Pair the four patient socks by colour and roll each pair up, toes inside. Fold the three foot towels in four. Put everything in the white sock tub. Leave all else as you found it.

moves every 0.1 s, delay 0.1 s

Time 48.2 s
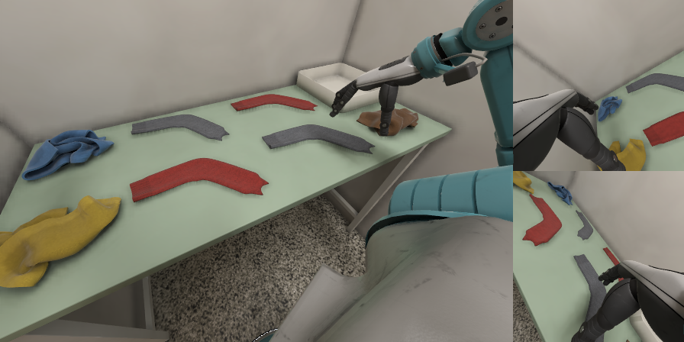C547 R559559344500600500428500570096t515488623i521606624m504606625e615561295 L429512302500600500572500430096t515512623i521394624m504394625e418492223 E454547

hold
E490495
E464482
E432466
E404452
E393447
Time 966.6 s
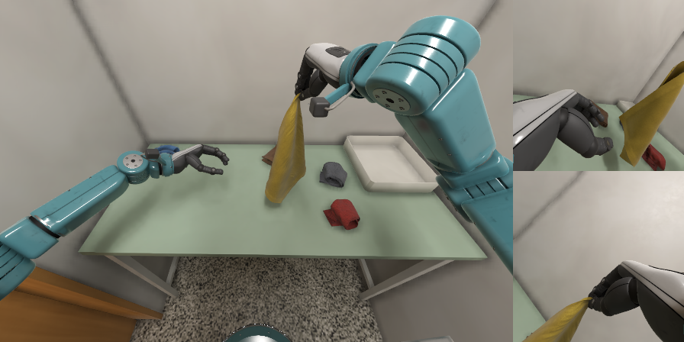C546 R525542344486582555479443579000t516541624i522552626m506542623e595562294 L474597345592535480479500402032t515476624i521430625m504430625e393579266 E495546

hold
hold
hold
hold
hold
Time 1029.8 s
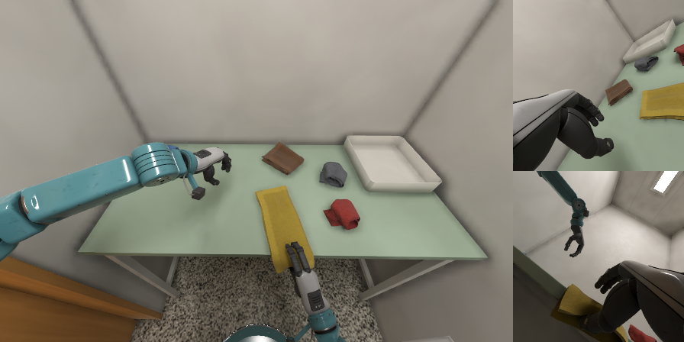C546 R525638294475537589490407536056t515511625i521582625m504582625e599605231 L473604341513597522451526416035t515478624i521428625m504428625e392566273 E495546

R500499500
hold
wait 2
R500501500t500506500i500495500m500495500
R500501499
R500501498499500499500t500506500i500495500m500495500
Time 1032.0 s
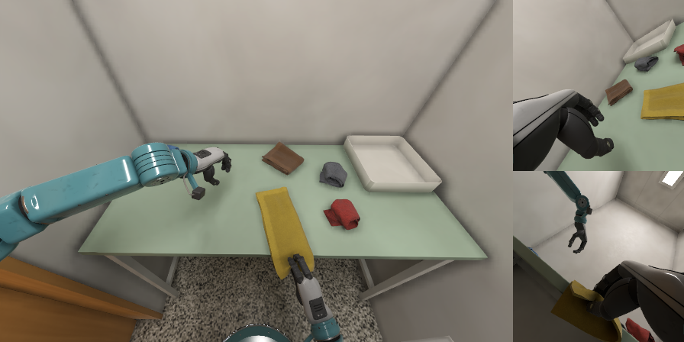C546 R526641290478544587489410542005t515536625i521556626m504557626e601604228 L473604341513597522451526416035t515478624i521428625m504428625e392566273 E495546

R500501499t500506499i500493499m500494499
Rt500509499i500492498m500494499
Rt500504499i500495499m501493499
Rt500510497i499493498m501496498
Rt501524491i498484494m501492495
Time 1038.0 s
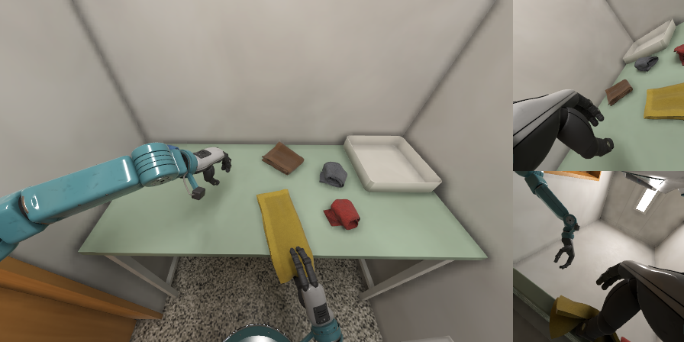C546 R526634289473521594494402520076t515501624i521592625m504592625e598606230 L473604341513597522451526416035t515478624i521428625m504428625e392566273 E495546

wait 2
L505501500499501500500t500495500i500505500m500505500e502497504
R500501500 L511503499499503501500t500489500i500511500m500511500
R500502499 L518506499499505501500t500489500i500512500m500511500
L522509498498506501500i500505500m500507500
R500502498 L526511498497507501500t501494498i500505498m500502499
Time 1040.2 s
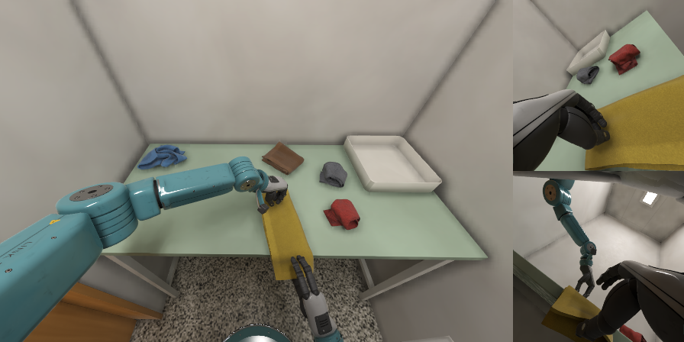C546 R527640285474530592492404529076t515501624i521592625m504592625e598605227 L516634337501600501419501441006t515464624i521443625m504443625e432572289 E495546

R500500499 L504505500
hold
hold
hold
hold
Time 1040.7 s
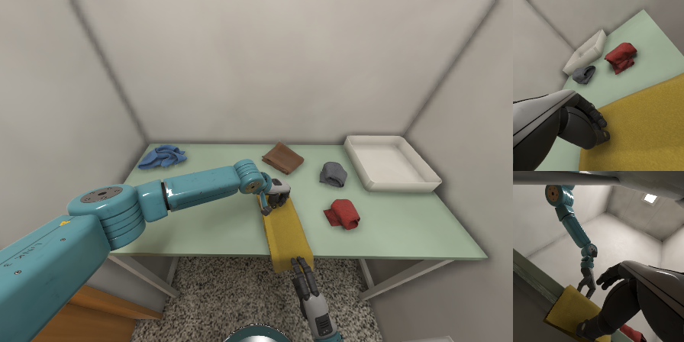C546 R527641284474531592492405530076t515501624i521592625m504592625e599605227 L518636336500600500418500442006t515464624i521443625m504443625e436573289 E495546

hold
L500501500
L500502500
L500502500
L500502500
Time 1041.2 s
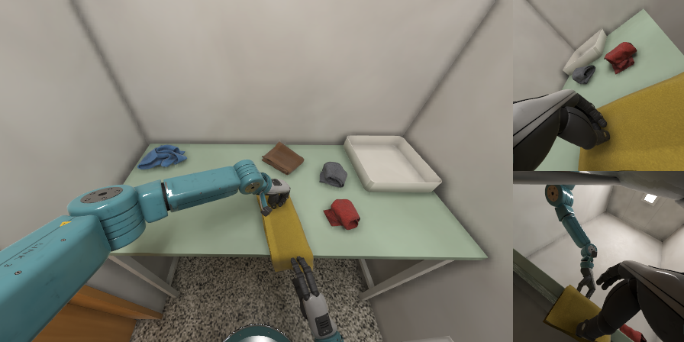C546 R527641284474531592492405530076t515501624i521592625m504592625e599605227 L518636337500600500418500442006t515464624i521443625m504443625e436573289 E495546

L500502500
hold
hold
hold
hold
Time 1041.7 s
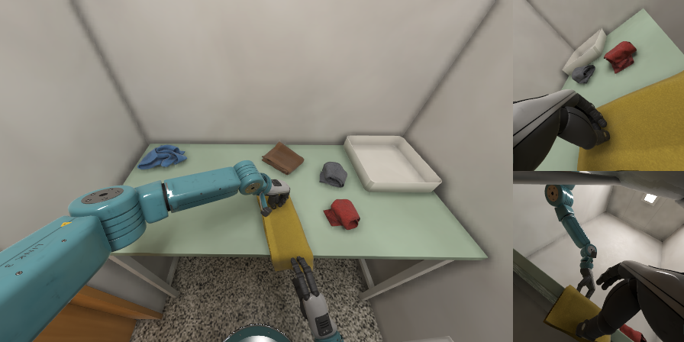C546 R527641284474531592492405529076t515501624i521592625m504592625e599605227 L518637337500600500418500442006t515464624i521443625m504443625e436574288 E495546

L500501501
L500502502
L499502504
L498502506
L498502508
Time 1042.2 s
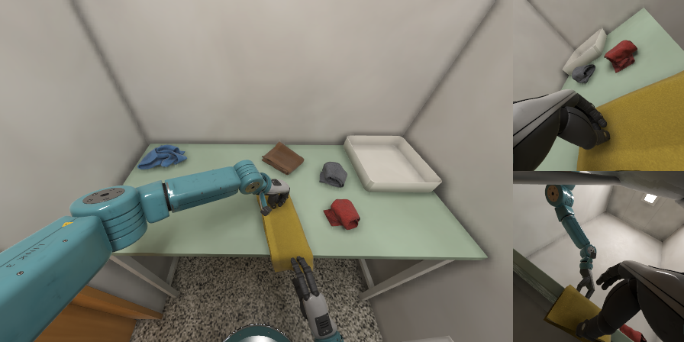C546 R527641284474531592492405529076t515501624i521592625m504592625e599605227 L518637338500600500418500442006t515464624i521443625m504443625e437574288 E495546

L499501509m500499500
L498501510
L498502509500500501500
L498502507
L499501505
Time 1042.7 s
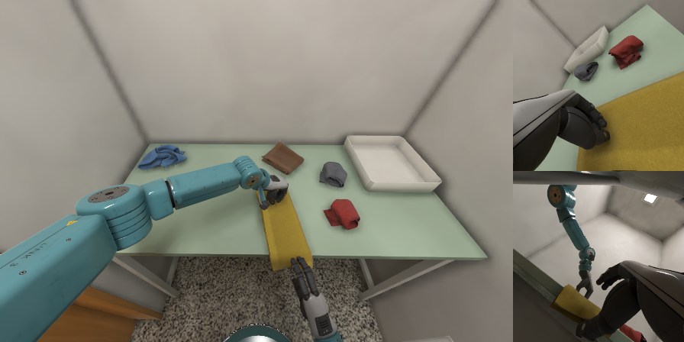C546 R527641284474531592492405529076t515501624i521592625m504592625e599605227 L517637342500600500418500442006t515464624i521443625m504443625e439573289 E495546

L499501504500500500500
Li501499501m499499501
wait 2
Lt499500500m500499501
Li500499500
hold
R500501501t500503500i500497500m500497500
R500503502502500501500t500506500m500498500
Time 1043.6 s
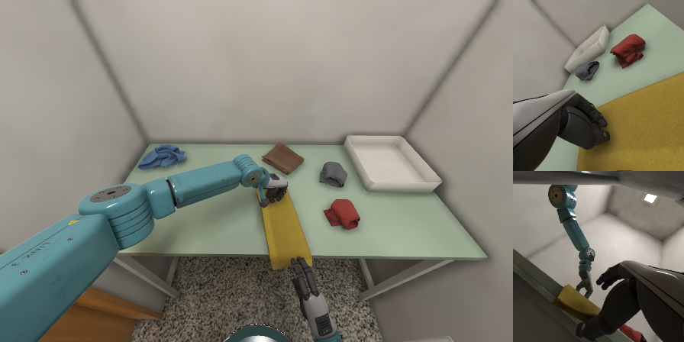C546 R527641284474531592492405529076t515501624i521592625m504592625e599605227 L517637343500600500418500443006t515464624i522443626m504443626e440573289 E495546

R499505504504500501500t500517500i500490500m500495500 Li499499500m501499500
R498507507507500502500t499500500i500499500m500499500
R498509511509500502500
R498507514510500503500
R497504515510500503500t500497500
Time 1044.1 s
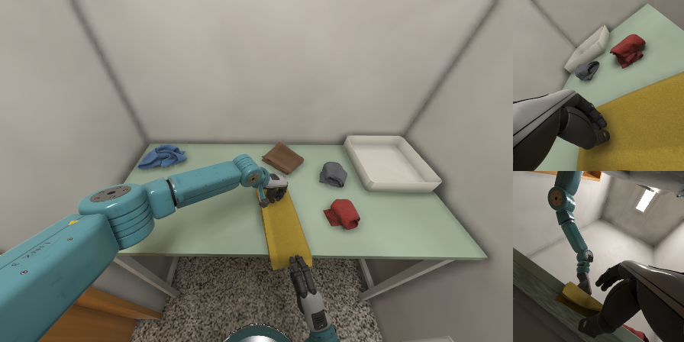C546 R526643288473519594495402518068t515506624i521588625m504589625e593608230 L517637343500600500418500442006t515464624i521443625m505443625e440573289 E495546

R497501515509500503500
R497500513507500502500
R497500510505500501500 Lm499499501
R498499507504500501500 Li501499501
R499499504
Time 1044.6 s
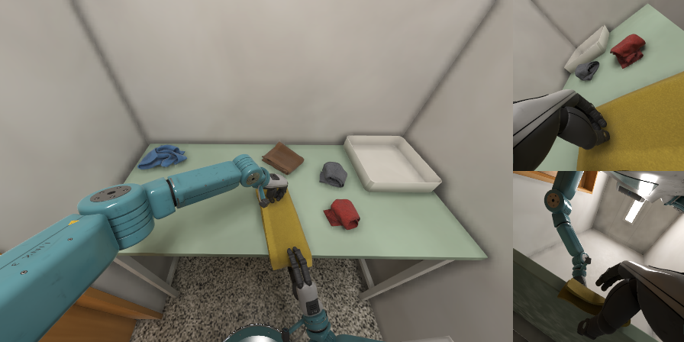C546 R525643295472505596499400504070t515504624i521589625m504589625e585612235 L517637343500600500418500443006t515464624i521443625m504442626e440573289 E495546

Li501499500m500499500
hold
Lt500499500
Li500499500
hold
R500499500
R500497500 Lt500500499
R501496500
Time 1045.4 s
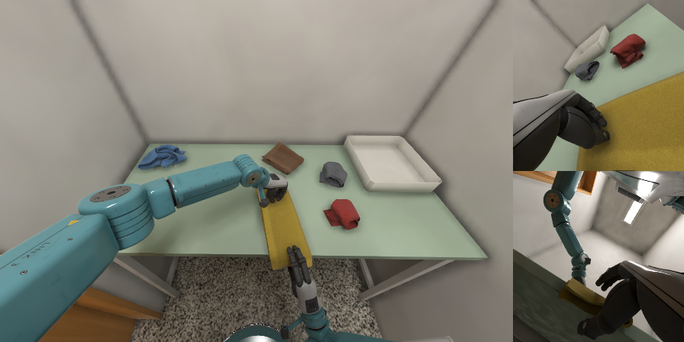C546 R525643295472504596499400503070t515504624i521589625m504589625e584612236 L517637343500600500418500442006t515463624i522442625m504442625e440573289 E495546

R501495499 Li499500500
R501495499
R500495498 Lt501497499i500502499m500501499
R501496497 Lt501491498i500506498m500504499
R501496496 Lt502485495i500510497m500505498
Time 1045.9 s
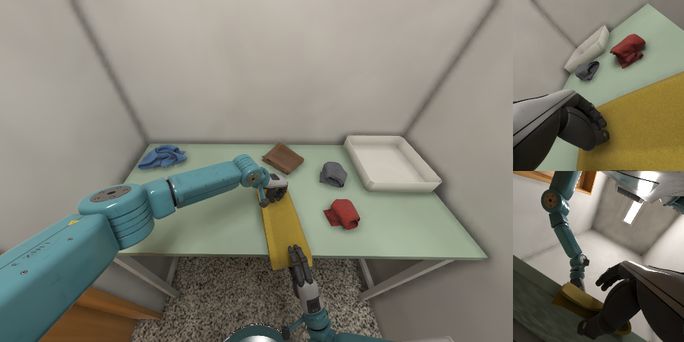C546 R525640295472504596499400504070t515504624i521589625m504589625e586611235 L517637343500600500418500443004t515462623i521443625m504443625e440573289 E495546

R501496496 Lt502484494i499511496m500505498
R500496496 Lt501491497i499506498
R500496496499500500500 Lt501496499i499504499m500501500
R500495497 Lt501499500i500503499m500499501
R501494498499500499500 Lt501501500i500502499
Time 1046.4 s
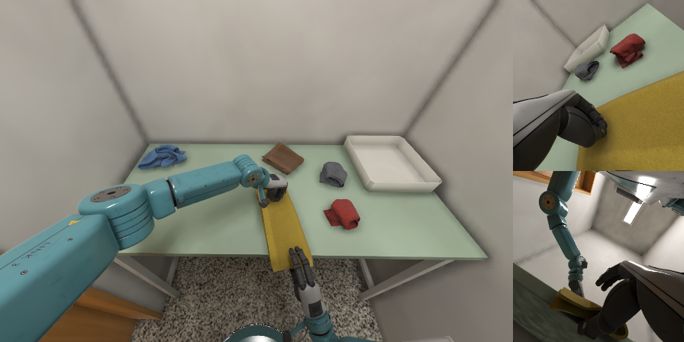C546 R526638292472505596499400505070t515504624i521589625m504589625e589610234 L517638343500600500418500442000t515456622i520447624m504447623e440573289 E495546

R501494499499500499500 Lt501502501i500501500m500499501
R500495498499500500500 L500501500t501502501i500500501
R500495498499500500500 Lt501502501i500499500m500499501
R500495499 Lt501502501i500499500
R501495500499500500500
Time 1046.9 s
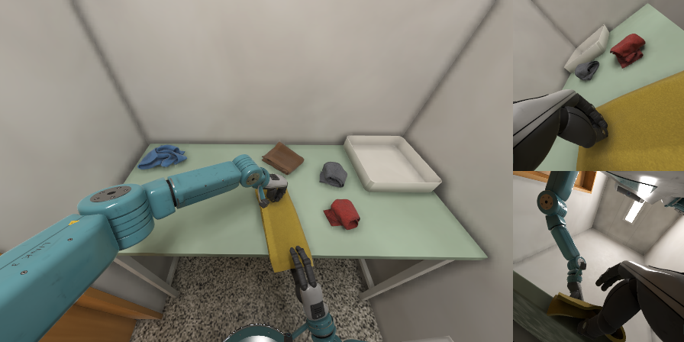C546 R526635291473507596498400506070t515504624i521589625m504589625e592609233 L517638343500600500418500442000t515458623i521446624m504447624e440573289 E495546

Lt500502501
R500498500 Lm500499501
hold
hold
hold
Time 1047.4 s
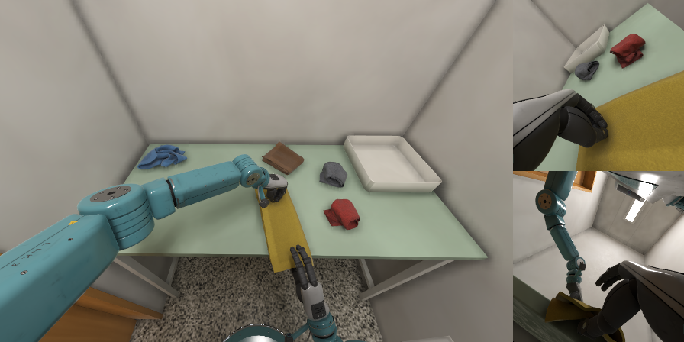C546 R526634291473507596498400507070t515504624i521589625m504589625e593608233 L517638343500600500418500442000t515459624i521446624m504447625e440573289 E495546

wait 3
R500501500t501503500i500497500m500497500
R500502500t501505500i500495500m500495500 Lt500502501
R500502500i500495500m500495500
R500502500t500505500i500495500m500495500
R500502500499501499500t500505500i500495500m500495500
R500502500i500495500m500495500
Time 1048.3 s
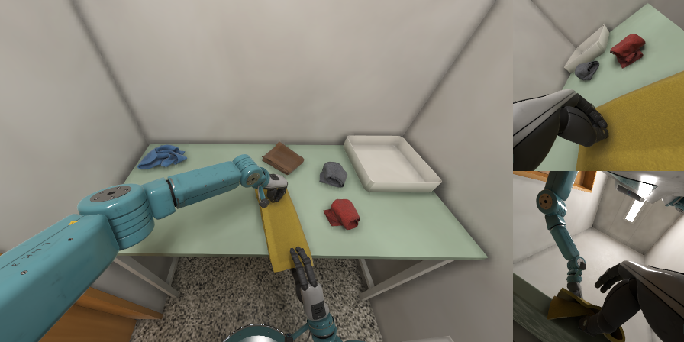C546 R526635291473507596498400507058t515510624i521582625m504583625e593609233 L517638343500600500418500442000t515459624i521446624m504447625e440573289 E495546

R500503500t500504500i500495500m500495500 Lt500501500
Rt500504500i500495500m500495500
R500502500t500504500i500495500m500495500
R500502500t500504500i500495500m500495500
R500503500t500504500i500495500m500495500
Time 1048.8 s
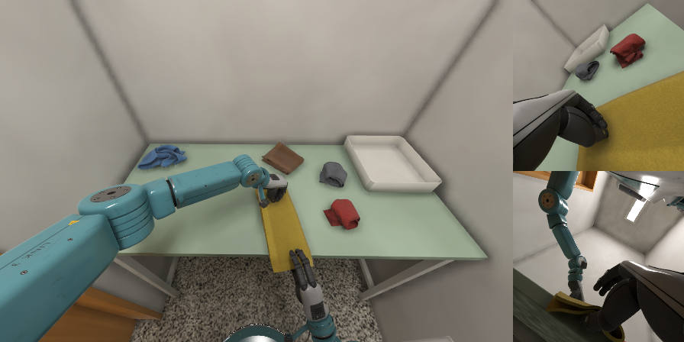C546 R526636291474508596497400508044t515516624i521574625m504575625e592609233 L517638343500600500418500442000t515459624i521446624m504447625e440573289 E495546

R500502500499501500500t500504500i500495500m500495500
R500502500t500504500i500495500m500495500
R500502500t500504500i500495500m500495500
R500502500t500505500i500495500m500495500
R500502500t500505500i500495500m500495500
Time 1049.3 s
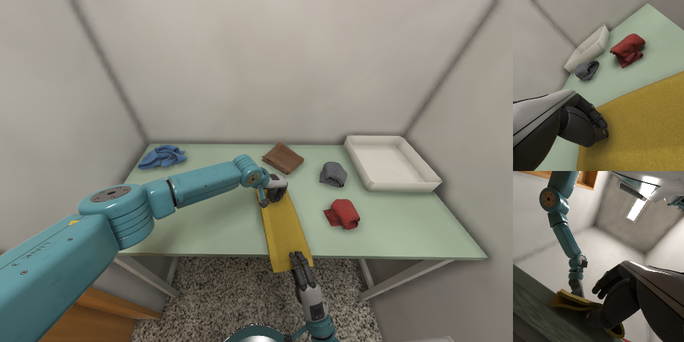C546 R526637291474509596498400509030t515522624i521567625m504567625e591609232 L517638343500600500418500442000t515459624i521446624m504447625e440573289 E495546

R500503500t500505500i500495500m500495500
R500503500t500505500i500495500m500495500
R500502500500501500500t500505500i500494500m500495500
R500502500t500505500i500494500m500495500
R500502500t500505500i500494500m500495500
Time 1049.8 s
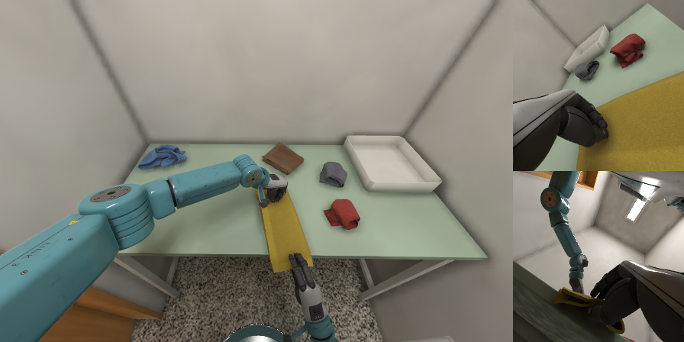C546 R526638291475509596498400509015t516529625i521558626m504559625e590610232 L517638343500600500418500442000t515459624i521446624m504447625e440573289 E495546

R500502500499500500500t500505500i500494500m500495500
R500502500t499505500i500494500m500495500
R500503500t499506500i500493499m500495500
Rt500506499i500494498m500494499
R500502500500501500500t500508499m500494499
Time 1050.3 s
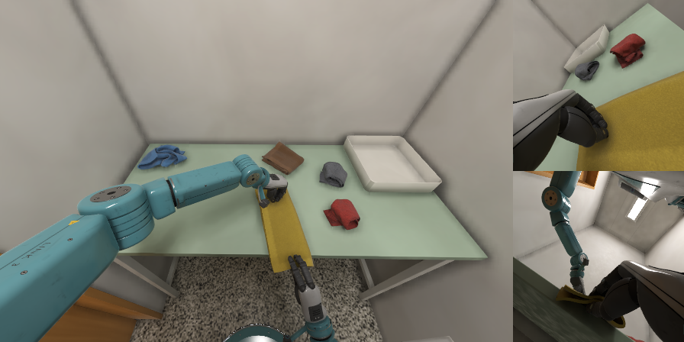C546 R526639291475510596498400510003t515534625i522552626m504552626e590610232 L517638343500600500418500442000t515459624i521446624m504447625e440573289 E495546

R500502500t501511497i499493497m500497498
R500502500t502524492i498485494m500493496
Rt504536484i497478489m501489493
R500501500t505538483i498476488m501488494
hold
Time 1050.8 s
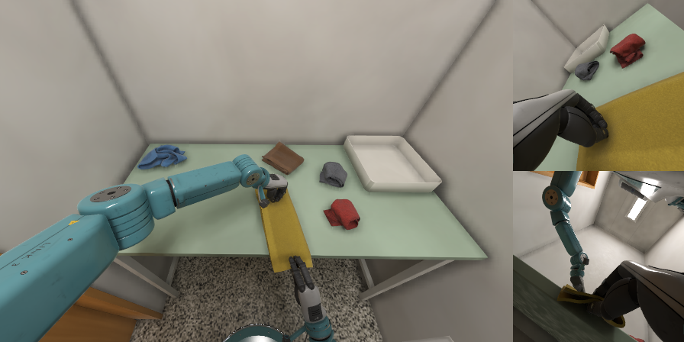C546 R526640291476510597498400510000t514535625i520550626m506550625e589610232 L517638343500600500418500442000t515459624i521446624m504447625e440573289 E495546

hold
Rt504536483
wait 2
R500497502498500499500 L499495500t500503501i500498501m500498501
R499494504497500499500 L498487499500499499500t500510501i501491501m500491501
R499490507495500499500 L497478499501499498500t500516501i500485501m500484501
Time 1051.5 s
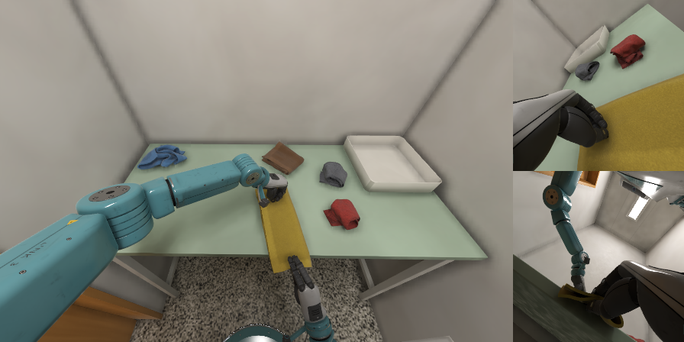C546 R526639292476512596497401511000t516535625i522550626m508550626e589610232 L516636343500600500418500442001t515461624i521445625m504445625e440573289 E495546

R499486510494500498500 L496472499502498498500t500516500i500484500m500484500
R499482513492500498500 L493471499502497498500i500490500
R498479516490500498500 L491474499502497498500
R498478520489500497500 L488479499502497497500
R498477524488500496500 L486481499502497496500
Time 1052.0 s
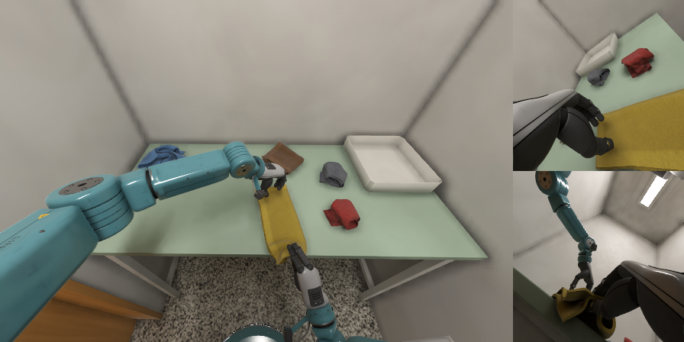C546 R525631298477526594494404526000t516535625i522550626m508550626e598606233 L513623343504600503421505439035t515478624i521428625m504428626e431569290 E495546

R498476528487500496500 L483484500502497497500
R497476530486500497500 L481485500502497497500e476494497
R497476531486500497500e509492515 L480487500503496497500
R498475531485500496500 L479488499503496497500
R498474530485500496500 L479489499502496497500
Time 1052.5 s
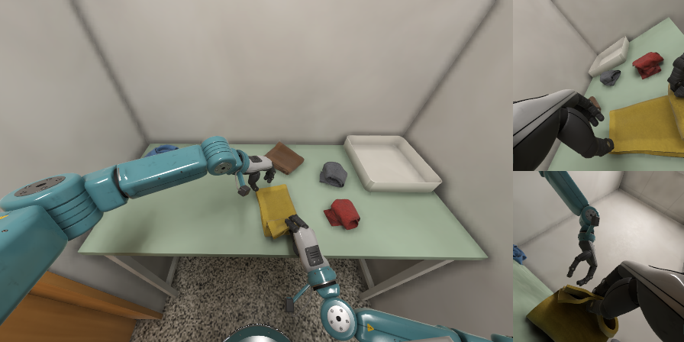C547 R522618316479550584488413549000t516535625i522550625m508550626e603600241 L502613346509599509426513434036t515479624i521428625m504428626e417565291 E495546

R499474529485500497500 L479491499502496497500
R499472527485500497500 L480492500502495498500
R499471526485500496500e499490536 L481492500502495498500
R500469525485501496500e497487542 L481493500501495499500
R501468525484501496500 L480494500501494499500
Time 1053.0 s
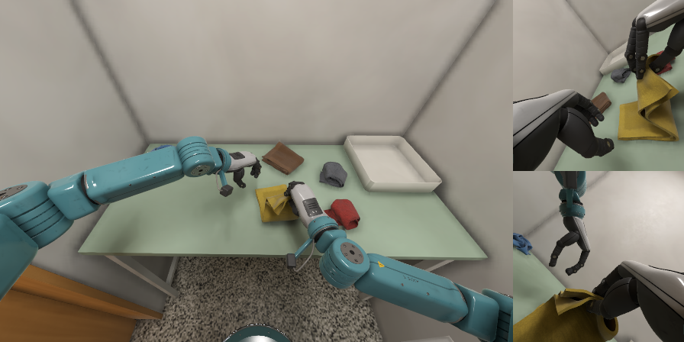C546 R524606327484572568483431570000t516535626i521550625m508549626e605597251 L493610343513598514432519429036t515479624i521428625m504428626e408566284 E495546

R502466525484500496500 L479493500502494499500
R502464525484500496500 L479493500502494499500
R503463524484501496500 L480495500501493499500
R503463523484501496500 L481495500501493499500
R504465520485501497500e486470538 L482495500501494499500
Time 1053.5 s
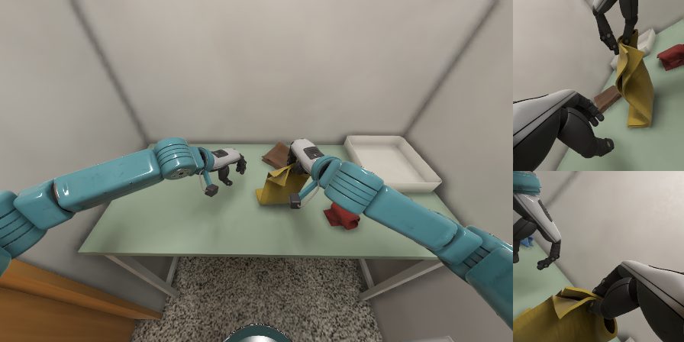C546 R525588339490589545479454586000t516535626i521549625m508549625e600587274 L483606343513598518441522422036t515479624i521428625m504428626e399566279 E495546

R505467516486501497500m497490494 L484496500501495499500
R505469512488501498500 L488497500501496499500
R506472509489502498500 L492498500501497499500
R508475505491502498500 L495499500500497500500
R511477501493502499500 L497499500500498500500
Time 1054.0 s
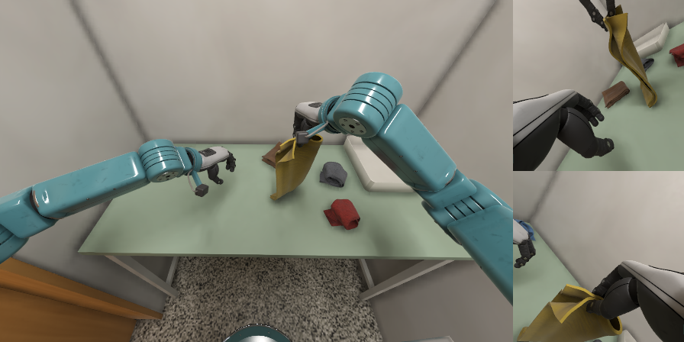C546 R528571345496597524480476595000t515535626i521549625m503548625e593573290 L476604343513597520448524418036t515479624i521428625m504428626e394566275 E495546

R517478498494502499500 L499499500501499500500
R523479496494503499500e513478502
R528479494494503499500e523472497 L499500500500499500500
R532480492495504499500e530468492
R536481491495504499500e533469487 L499500500501499500500
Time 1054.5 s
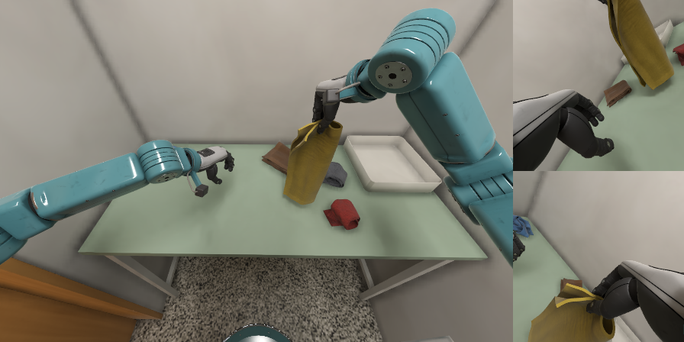C546 R539560343498599513484487598000t515535626i521549625m503548624e597562293 L475604343513597521450525417036t515479624i521428625m504428626e394567275 E495546

R538482490495503499500e534470482 L499500500501499499500
R539483489496503500500e532474478
R539485488496503500500
R539488487496503499500 L500499500
R539491488497503499500 L499500500500499500500
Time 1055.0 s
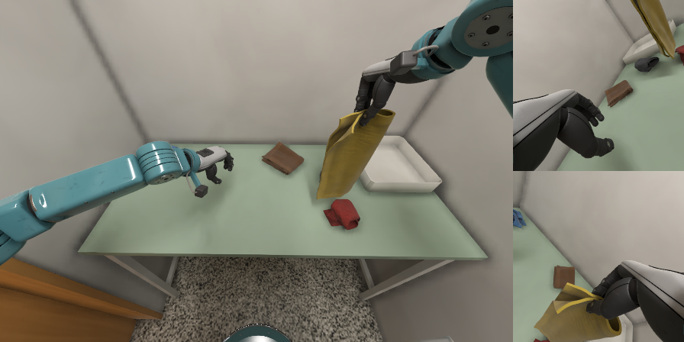C546 R560552337499600506490494599000t515535626i521549625m503548624e614548283 L475604343513597522451526417036t515479624i521428625m504428626e394567274 E495546

R537494488498503500500
R535497487498502500500
R534499486498502499500 L500499500
R534500486499502499500 L499499500
R535501485499502499500
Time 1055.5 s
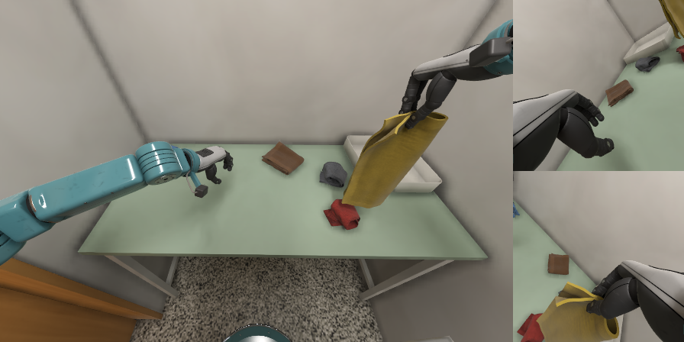C546 R579550330500600502494498600000t515535626i521549625m503548624e624546269 L474604343513597522452526416036t515479624i521428625m504428626e394567274 E495546

R537503483499502500500
R538505482499502500500
R538505482499502500500
R536505481499502500500 L499500500
R535506480499502500500e503470445
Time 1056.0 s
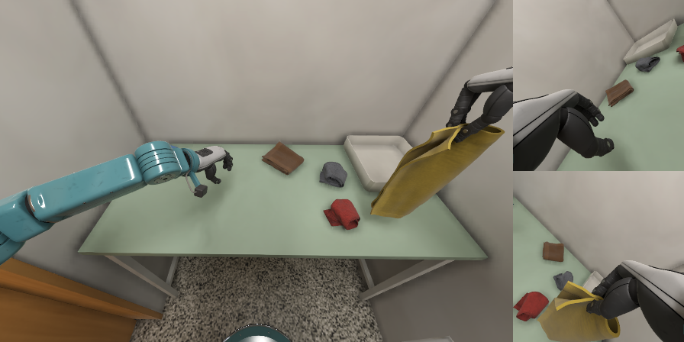C546 R598552321501600501497499600000t515535625i521549625m503548624e634538245 L474604343513597522452526416036t515479624i521428625m504428626e393567274 E495546

R534507479e498475450
R532508479499501500500
R528509479499502500500
R525510478 L499499500
R520510477
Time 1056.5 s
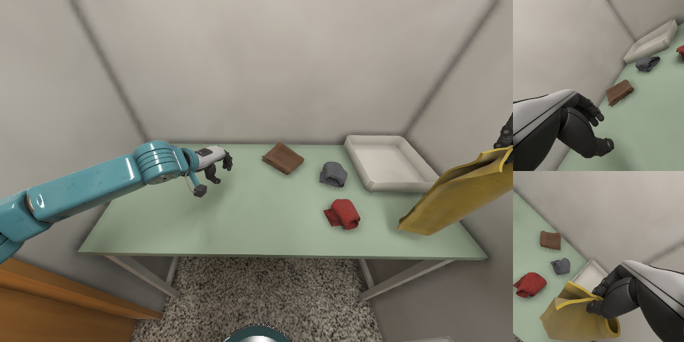C547 R612554313500600499500501600000t515535625i521549625m503548624e632524223 L472602346513597522452526416036t515479624i521428625m504428626e392566277 E495546

R516511477 L499500500
R513514477
R511517476
R510520474 L499500500
R509523473
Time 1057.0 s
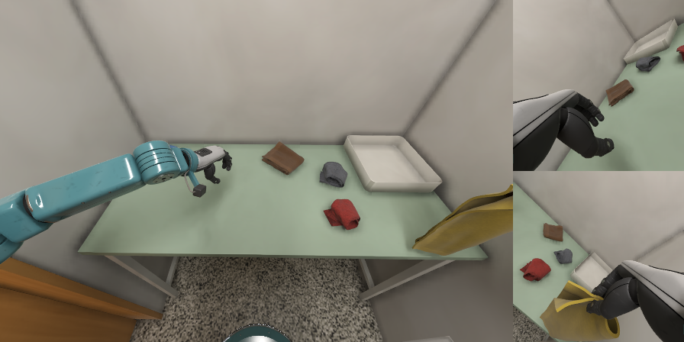C547 R620562301501600499500501600000t515535625i521549625m503548624e627522207 L472602346513597522452526416036t515479624i521428625m504428626e391565276 E495546

R506525474
R504524477
R502518482 L499500500
R501512487
R500506493
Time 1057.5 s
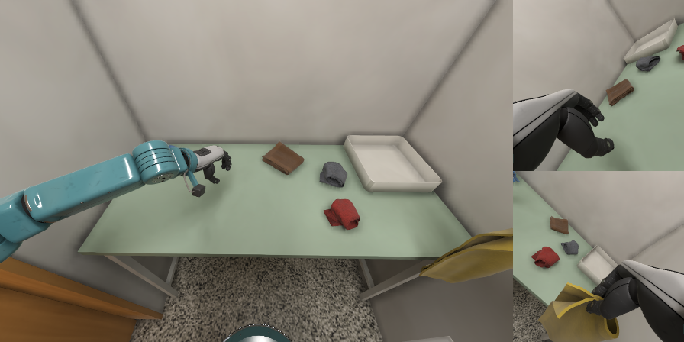C547 R623573289500600499500501600000t515535625i521549625m503548624e621523194 L471602346513597522452526416036t515479624i521428625m504428626e391565276 E495546

hold
hold
R501500500
hold
R500500500
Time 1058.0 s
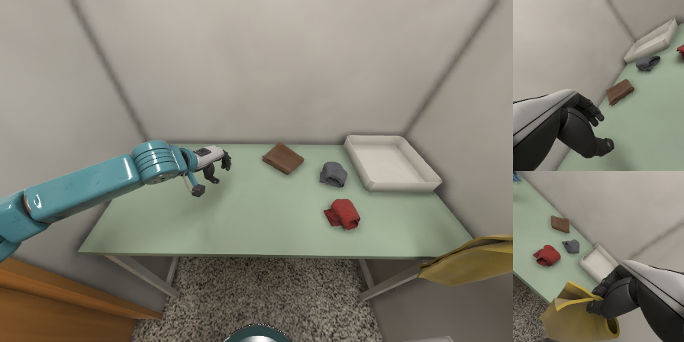C547 R623574288501600499500501600000t515535625i521549625m503548624e620524192 L471602346513597522452526416036t515479624i521428625m504428626e391565276 E495546

hold
hold
hold
hold
hold
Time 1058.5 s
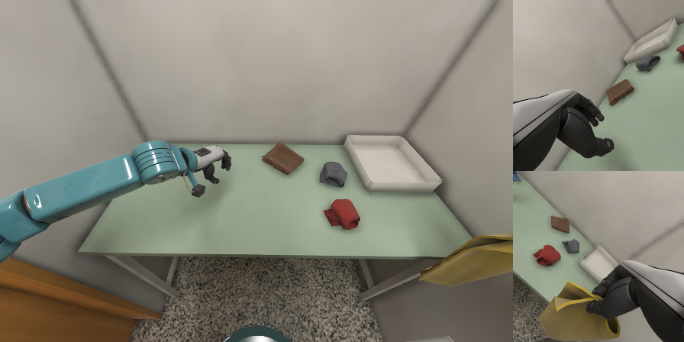C547 R623574288500600499500501600000t515535625i521549625m503548624e620524192 L471602346513597522452526416036t515479624i521428625m504428626e391565276 E495546

hold
hold
hold
hold
hold
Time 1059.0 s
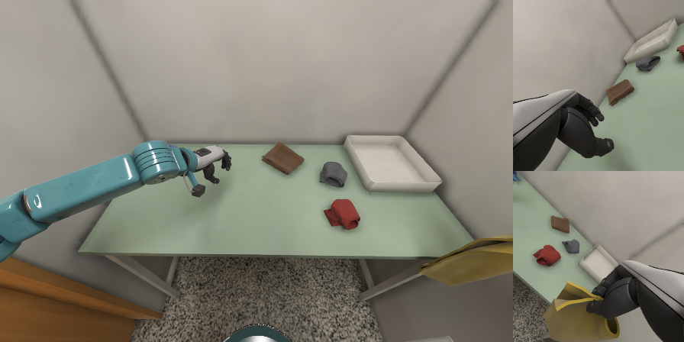C547 R623574288500600499500501600000t515535625i521549625m503548624e620524192 L471602346513597522452526416036t515479624i521428625m504428626e391565276 E495546

hold
hold
hold
hold
hold
